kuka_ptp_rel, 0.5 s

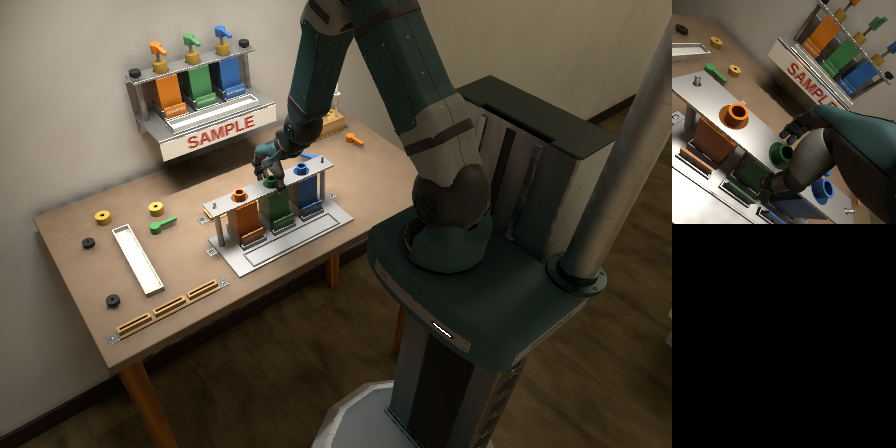R joints 88 33 128 -18 2, 96 -481 967, 2 0 -100, 1 -100 0, 61, tips 15 9 124, 21 85 125, 4 84 125. Torso joints 750. Base. Camera 571 370 1720, -46 -58 -67, -79 61 2

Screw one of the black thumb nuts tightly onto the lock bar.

PTP_REL {A1 -4.37, A2 -8.58, A3 -2.75, A4 11.49, A5 0.10}
GRIP(64.6)
SET_thumb({thumb_x -0.1, thumb_y 3.7, thumb_z 0.8})
SET_index({index_x 0.0, index_y -2.3, index_z 0.2})
SET_middle({middle_x 0.0, middle_y -2.2, middle_z 0.3})
